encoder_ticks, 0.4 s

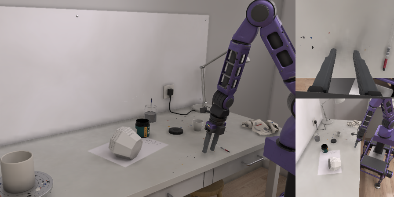R joints 34 25 -12 143 -60 2 -89, 241 -258 776, 6 -22 -97, -97 -25 -1, 34. Torso joints 53. Camera 881 803 1312, -31 -92 -25, -95 31 2
2432,2329,1913,3680,1366,2069,1036,34,53

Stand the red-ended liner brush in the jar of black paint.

2647,2318,2095,3671,1416,2112,991,60,53
